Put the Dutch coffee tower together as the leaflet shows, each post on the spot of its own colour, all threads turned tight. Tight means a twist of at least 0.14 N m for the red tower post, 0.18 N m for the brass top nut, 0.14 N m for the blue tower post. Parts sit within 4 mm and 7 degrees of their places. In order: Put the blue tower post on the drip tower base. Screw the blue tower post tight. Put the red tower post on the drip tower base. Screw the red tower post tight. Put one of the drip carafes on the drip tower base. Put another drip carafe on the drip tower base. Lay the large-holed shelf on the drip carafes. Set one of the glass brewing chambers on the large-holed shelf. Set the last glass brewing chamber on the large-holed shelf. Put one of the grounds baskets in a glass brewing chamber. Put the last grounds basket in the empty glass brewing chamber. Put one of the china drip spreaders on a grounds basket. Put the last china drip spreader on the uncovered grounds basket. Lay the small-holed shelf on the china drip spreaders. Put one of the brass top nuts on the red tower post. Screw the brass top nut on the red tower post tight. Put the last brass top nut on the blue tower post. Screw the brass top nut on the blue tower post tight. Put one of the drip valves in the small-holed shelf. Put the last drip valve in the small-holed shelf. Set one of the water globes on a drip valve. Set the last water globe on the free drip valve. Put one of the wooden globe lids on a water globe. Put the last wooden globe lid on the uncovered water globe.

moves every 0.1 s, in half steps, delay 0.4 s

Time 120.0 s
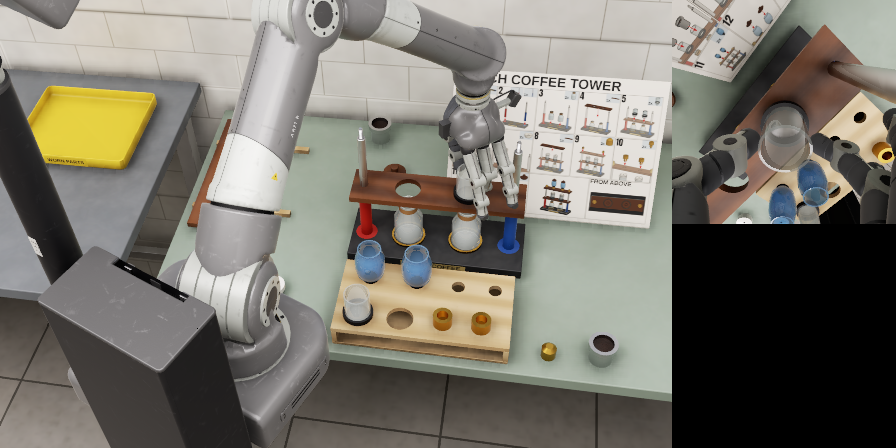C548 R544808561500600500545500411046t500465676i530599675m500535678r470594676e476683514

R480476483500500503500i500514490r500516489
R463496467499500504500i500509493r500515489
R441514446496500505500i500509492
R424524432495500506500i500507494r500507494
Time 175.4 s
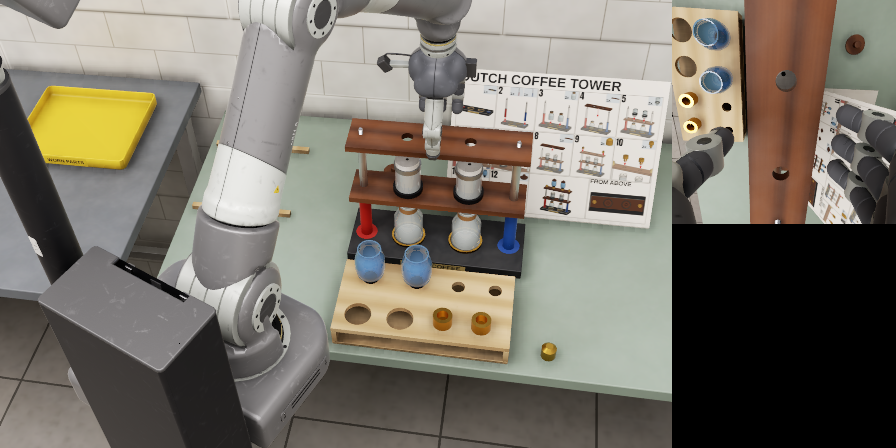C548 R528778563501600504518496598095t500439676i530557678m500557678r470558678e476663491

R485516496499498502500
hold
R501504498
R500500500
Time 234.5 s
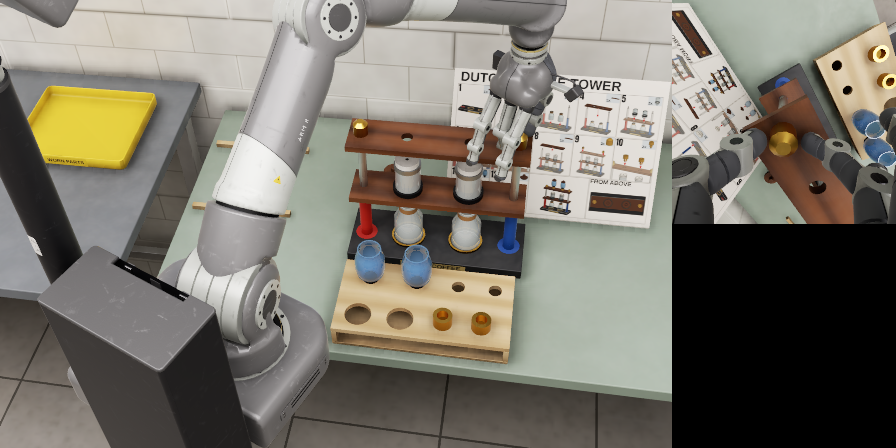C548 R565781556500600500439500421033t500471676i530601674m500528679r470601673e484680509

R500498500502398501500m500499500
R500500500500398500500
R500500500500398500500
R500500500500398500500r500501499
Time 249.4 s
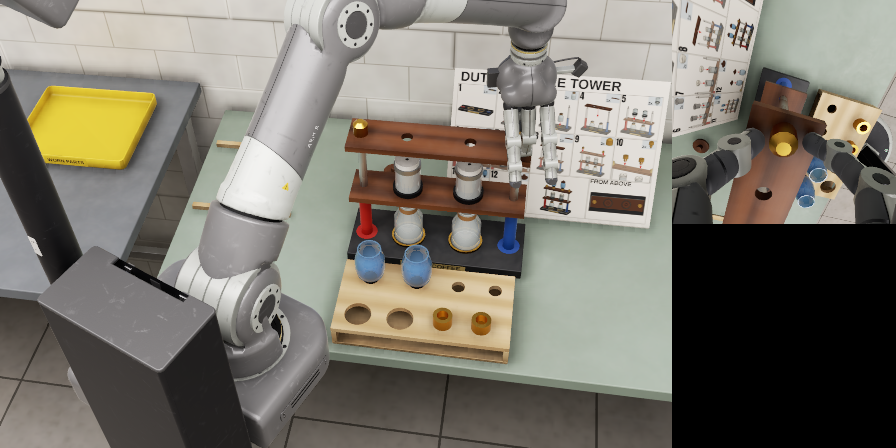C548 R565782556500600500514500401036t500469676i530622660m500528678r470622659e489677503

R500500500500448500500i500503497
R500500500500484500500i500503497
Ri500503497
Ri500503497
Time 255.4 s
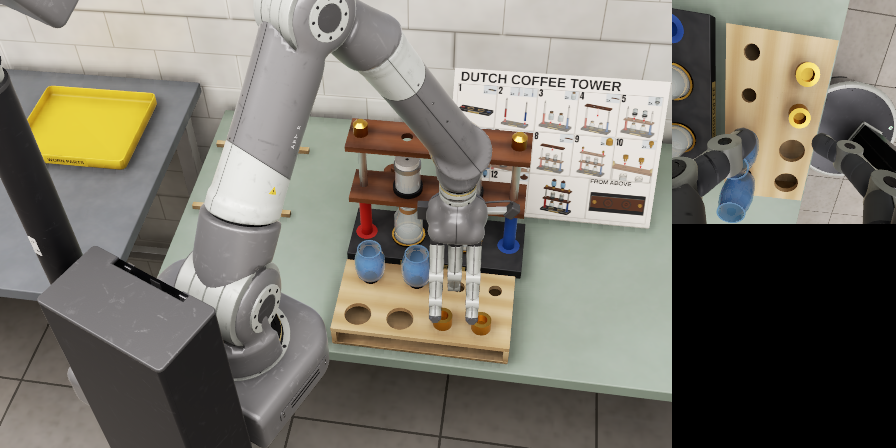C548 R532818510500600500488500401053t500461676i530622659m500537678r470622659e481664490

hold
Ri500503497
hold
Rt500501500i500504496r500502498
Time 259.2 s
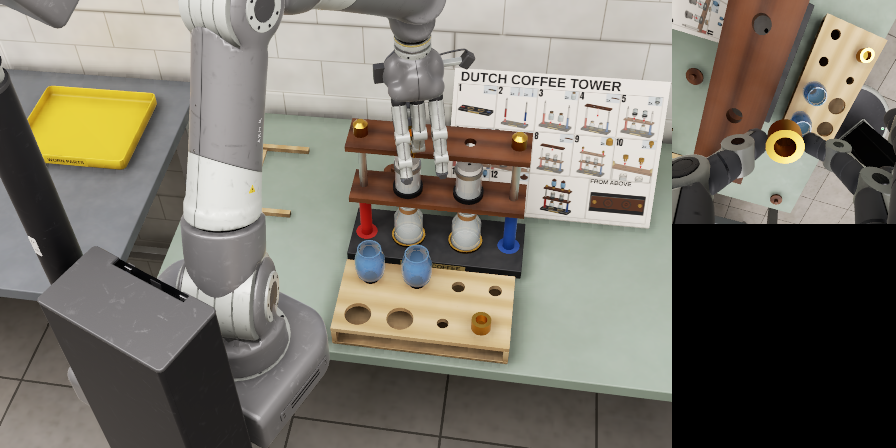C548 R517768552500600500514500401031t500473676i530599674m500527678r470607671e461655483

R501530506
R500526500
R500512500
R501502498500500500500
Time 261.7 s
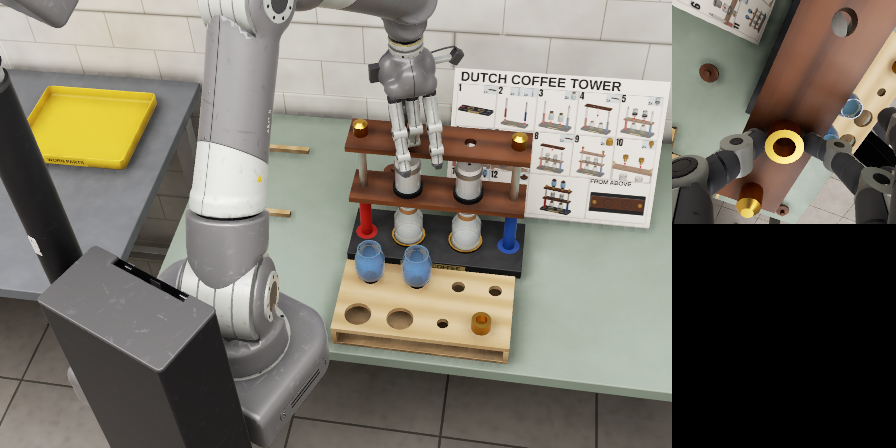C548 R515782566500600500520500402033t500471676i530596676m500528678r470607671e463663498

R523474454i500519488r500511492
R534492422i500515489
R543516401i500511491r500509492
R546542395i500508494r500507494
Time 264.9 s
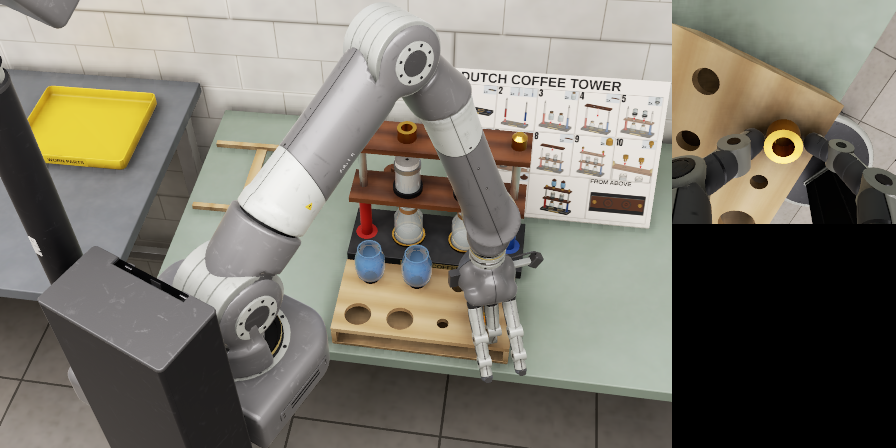C548 R545844502500600500520500402036t500470676i530624657m500529678r470625657e508683493

Rt500505498i500497503m500492497r500497502
R500496500t500510497i500493506m500487496r500493506
R500480500t500510497i500493506m500487496r500492507
R500460500t500510497i500492506m500487496r500492506
R499438502i500492506r500492506
R499420504i500492506m500486496r500492506
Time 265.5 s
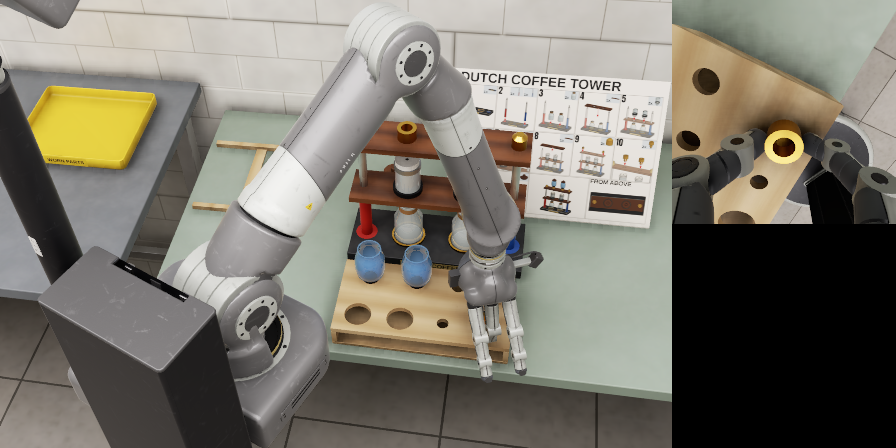C548 R545844502500600500520500402029t500472676i530623658m500525677r470623659e508683493

R498410522i500492505r500492505
R497408541i500492505r500492505
R497406560i500492505
R498404568i500492505r500493504
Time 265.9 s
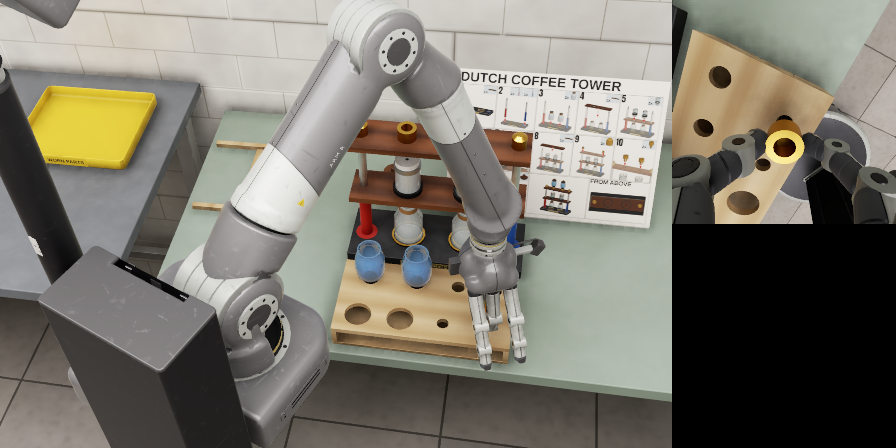C548 R545833502500600500520500402028t500474675i530614665m500525677r470613666e503678492

R497402570i500492505r500494503
R497402570
R497404570i500496502r500496502
R497404570r500496502
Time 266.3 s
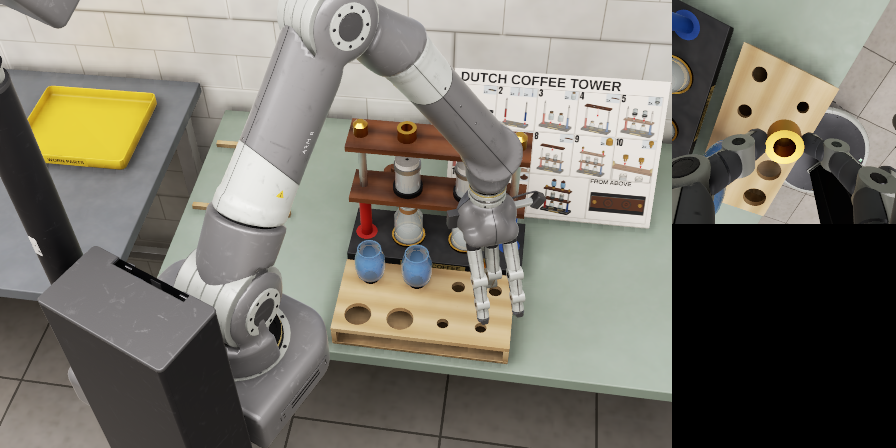C548 R545812512500600500520500402028t500474675i530605671m500525678r470605671e488667490

R498404571e479488491
R498404574
R500412578i500498500r500498501
R499420585
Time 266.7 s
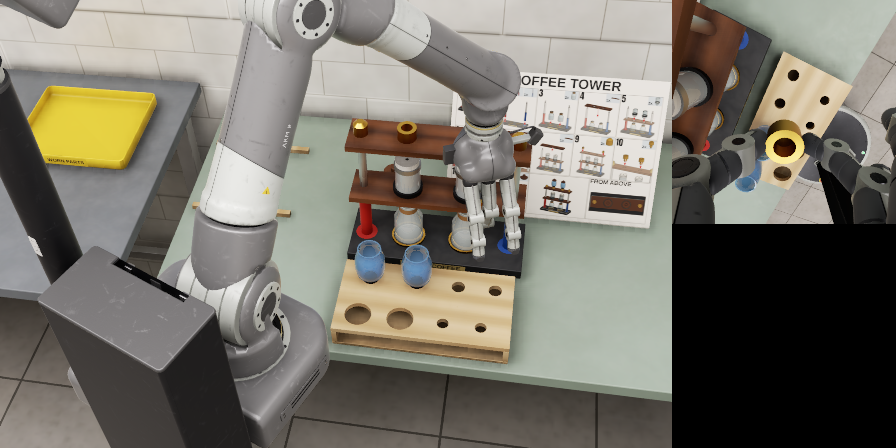C548 R544791527500600500520500402028t500474675i530598675m500525678r470599675e477662489

R499438585
R503460578
R502486557
R502508533
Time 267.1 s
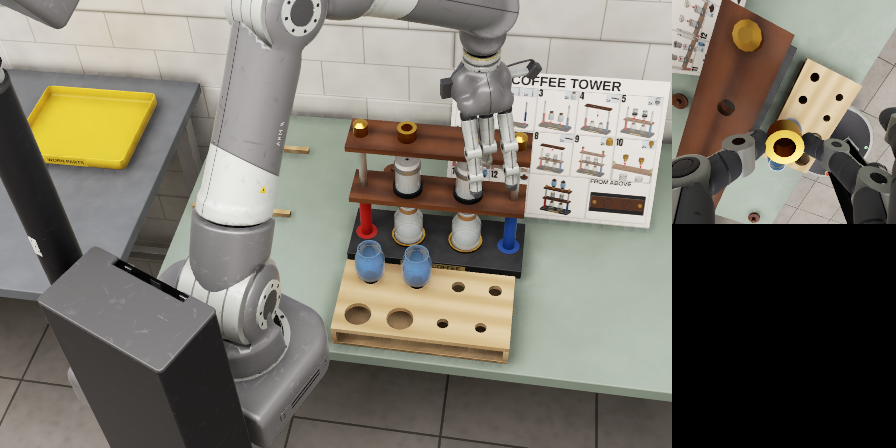C548 R544770544500600500520500402028t500474675i530596676m500525678r470596676e473660488

R500524513
R500530503
R500520500
hold
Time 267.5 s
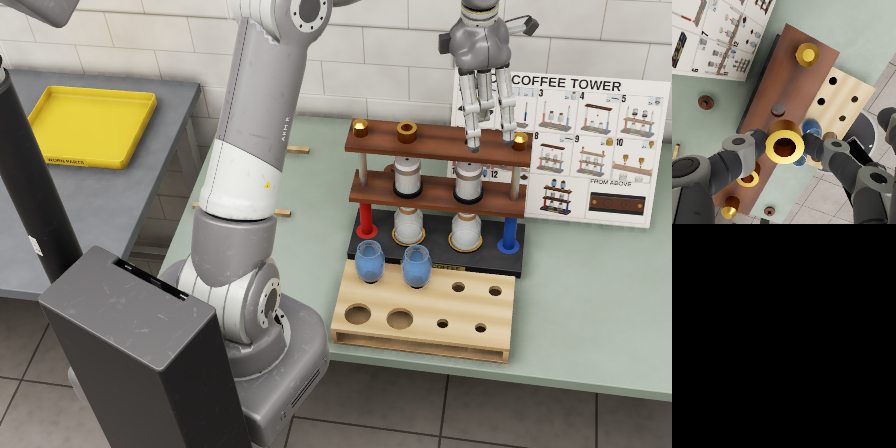C548 R544763559500600499520499402028t500474675i530595676m500525678r470596676e474665495

hold
hold
R498512499
R497524497
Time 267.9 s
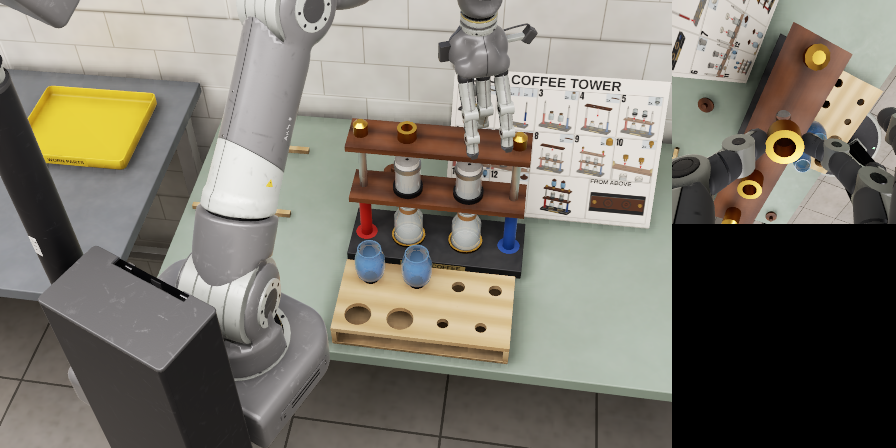C548 R544769560500600500520500402028t500474675i530595676m500525678r470596676e475667498

R497530500
R499532502
R500536500
R501538498
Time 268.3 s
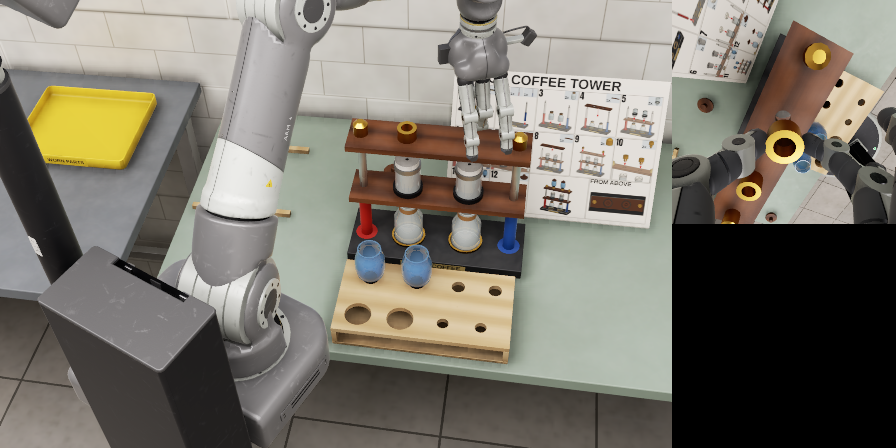C548 R544770560500600500520500402028t500474675i530595676m500525678r470596676e475667498

R501530498
R498520499
R498508499
hold
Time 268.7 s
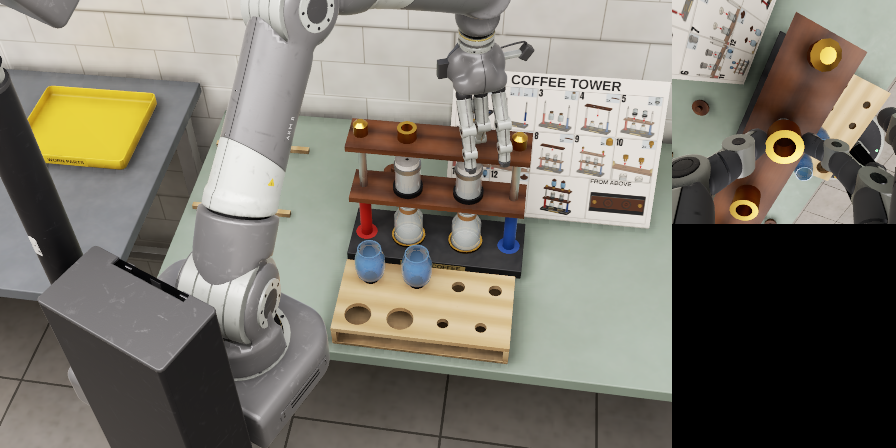C548 R544778560500600500520500402028t500474675i530595676m500525678r470596676e476669500

hold
R500502500t500507498m500490497
R500502500500498500500t500502499m500496499
R500500500500500500500t500499500m500501500
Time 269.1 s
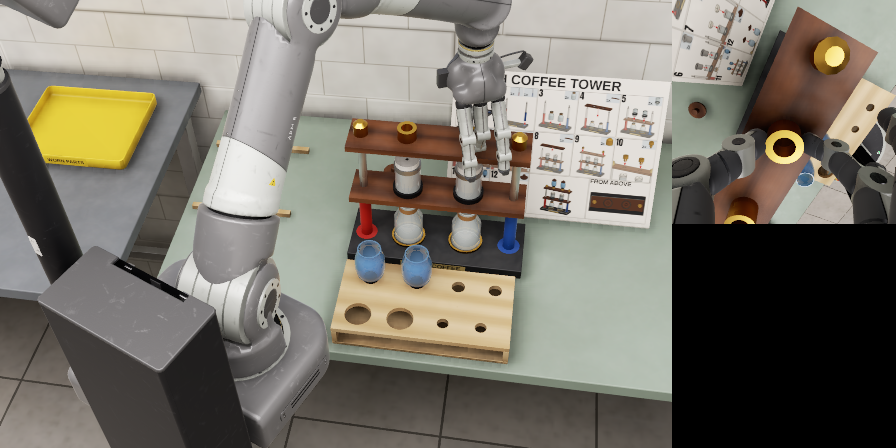C548 R544782560500600500520500402028t500474675i530595676m500525678r470596676e477670501

R500498500t500498500m500502500
R500480500t500497500m500503500
R498462499t500496500m500504500
R495456493t500487500i500514493m500512500r500514492
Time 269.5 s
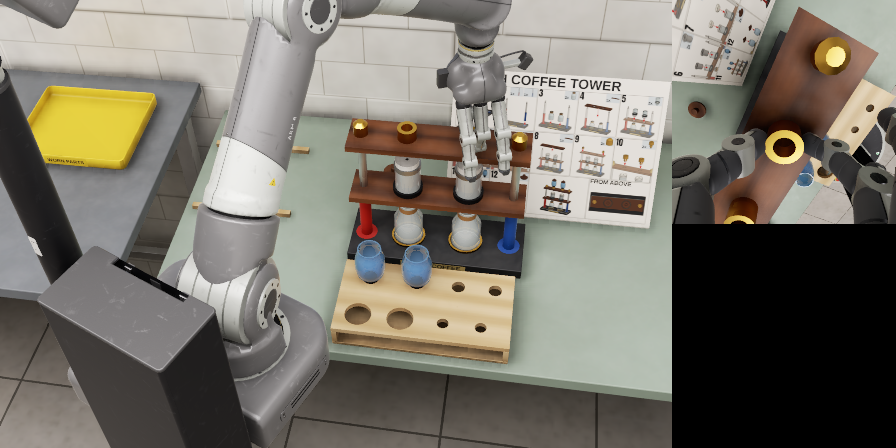C548 R544782560500600500521500402029t500473675i530595676m500525678r470596676e477670502

R490462484500498500500t500480500i500520489m500519500r500517490
R474480460500494500500t500482500i500517490m500517500r500518489
R455500432500490500500i500516489r500516489
R445522410500490500500i500512491r500513490
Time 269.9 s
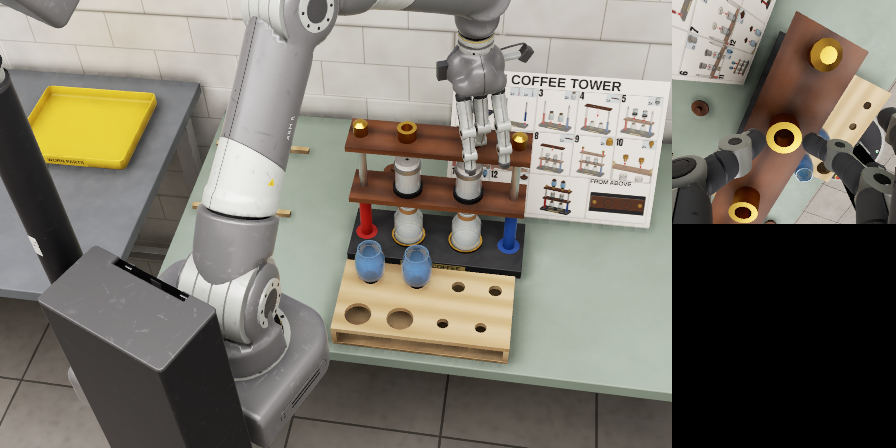C548 R543777560500600500520500402036t500470676i530595676m500529678r470596676e476669500

R443540403500492500500i500510492r500510492
R447562414
R451580433
R454598452
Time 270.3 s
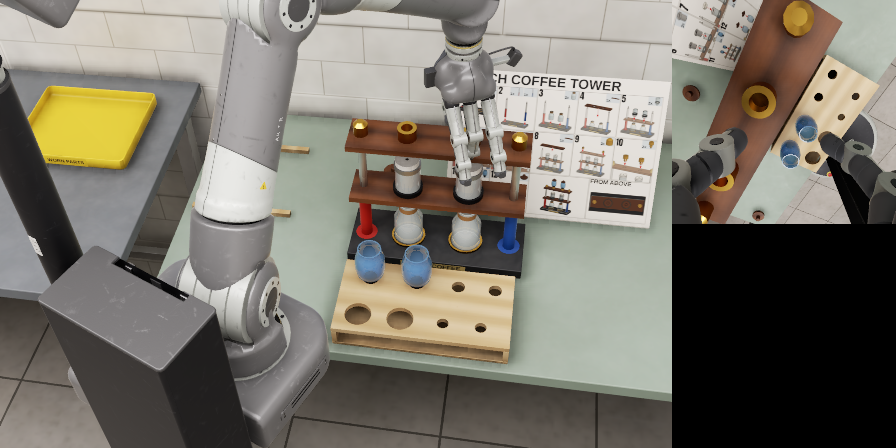C548 R536774549500600501525500403071t500452676i530617663m500547678r470617663e471661492

R458610465498504499500
R467610486498510499500
R476602504499514502500
R486582507
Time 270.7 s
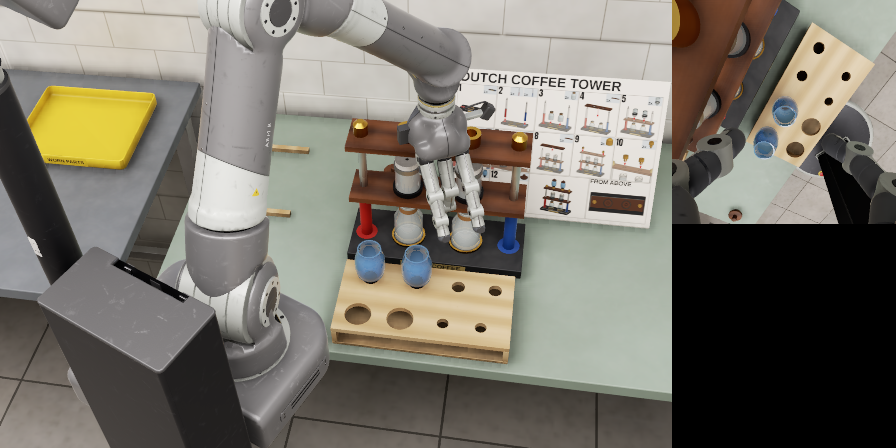C548 R524789532500600501528501404073t500450676i530624657m500547678r470624657e466656483

R496556502
R498526499
hold
hold
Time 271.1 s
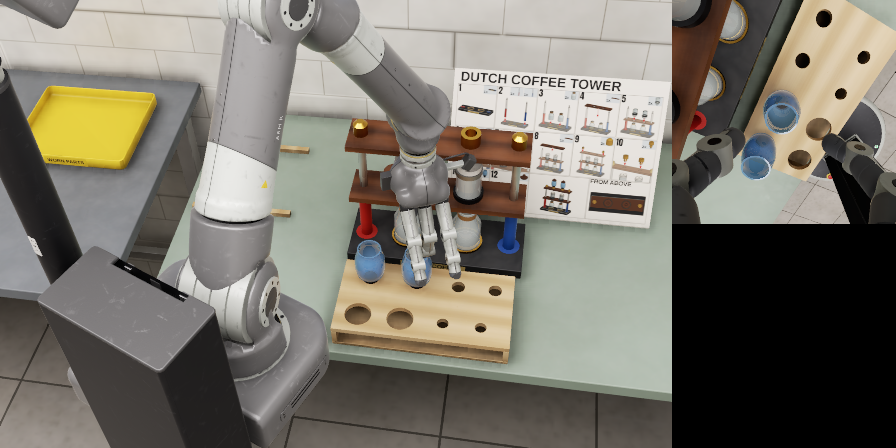C548 R518813529500600499521500402074t500450676i530624657m500547678r470624657e470662494

hold
R502516501t500504500m500496500
R502536501t500505500m500495500
R500558500e535532527
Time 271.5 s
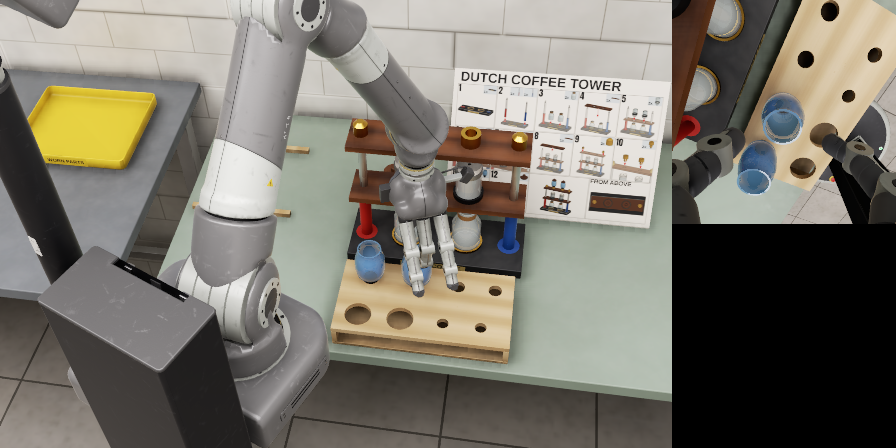C548 R517818529500600500521500402074t500450676i530624657m500547678r470624657e473666498

R500570500t500505500m500495500
R500562500t500505500m500495500
R500544500t500505500m500495500
R500522500t500505500m500495500
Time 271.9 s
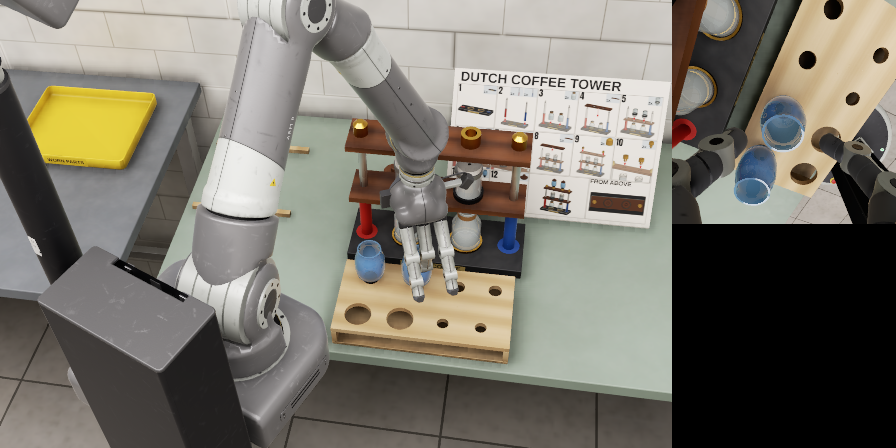C548 R518823530500600500521500402067t500453676i530624657m500544678r470624657e475669500

Rt500505500m500495500
Rt500505500m500495500
Rt500501500m500497500
Rt500504499i500497503m500492498r500497503
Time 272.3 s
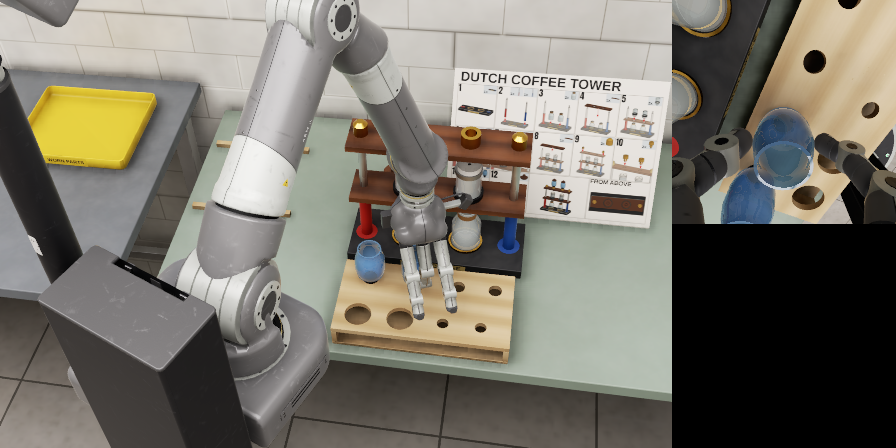C548 R517836530500600500521500402058t500458676i530624657m500539678r470624657e482676506

Rt500508498i500493506m500486496r500493506
R498496499t500510498i500493506m500485496r500493506
R498480499t500511498i500492506m500485497r500492506
R500458500i500492506r500492506
R506428499i500492506r500492506
R510402498500496500500t500510498i500492505m500485497r500492505
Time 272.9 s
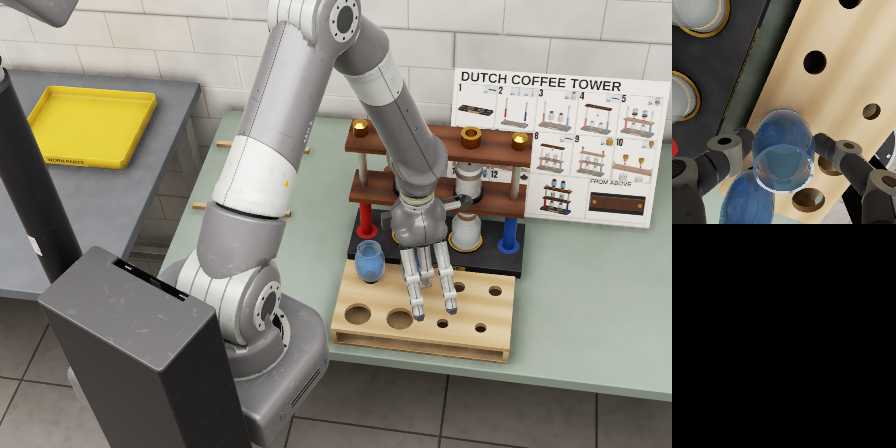C548 R517836530500600500521500402052t500460676i530622659m500536678r470622659e483677506

R517388496500492500500i500492505r500492505
R525382495499490502500i500492505r500493504
R530382504499492502500i500492505r500492504
R533384517i500492504
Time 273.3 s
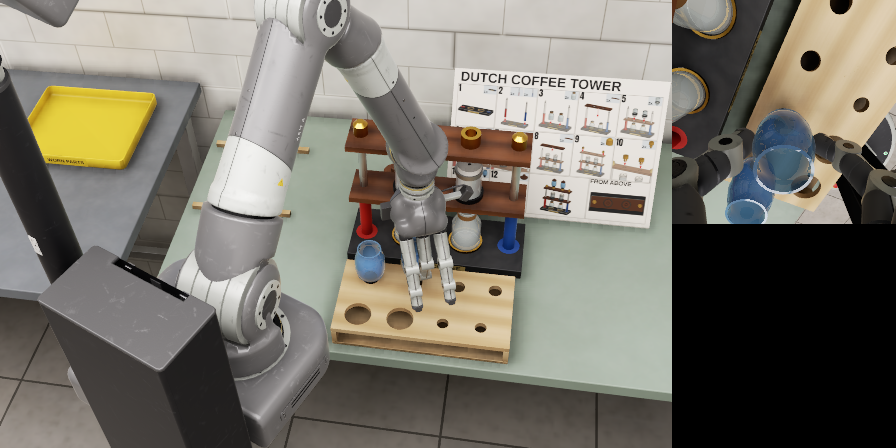C548 R518827530500600500521500402051t500461676i530613667m500536678r470613667e478671502

R536390532i500495502r500494503
R540394546497502500500i500497501r500494503
R542398556497504500500i500496501
R543402561500506500500
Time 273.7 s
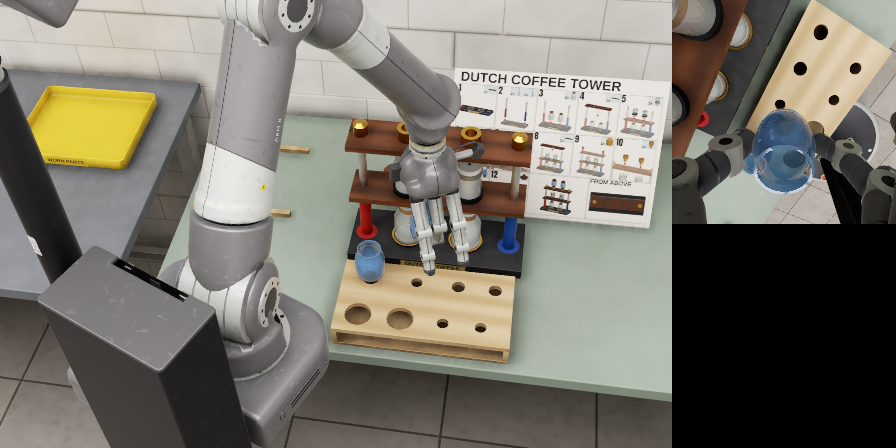C548 R523801529500600501527501404051t500461676i530603672m500536678r470604672e470659488

R543408567
R544414573500504500500
R542428574500504500500
R537444565500504500500
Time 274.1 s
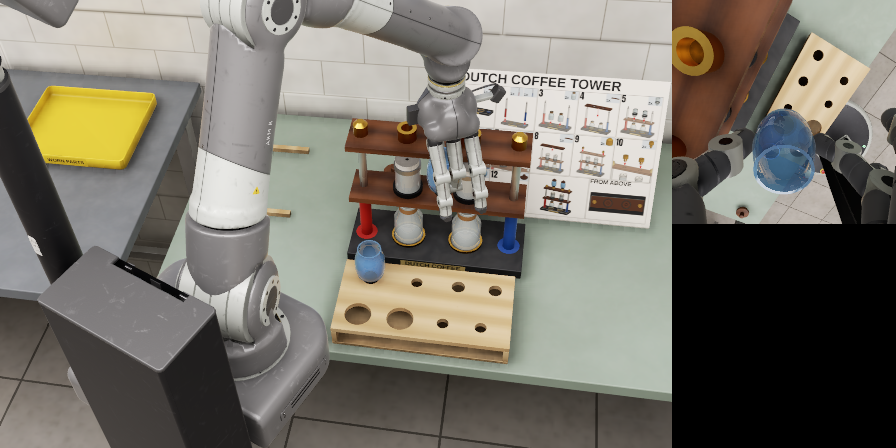C548 R531778538500600500525500403051t500461676i530597675m500536678r470596676e467656484

R525470545
R517496527
R507520514
R502530504
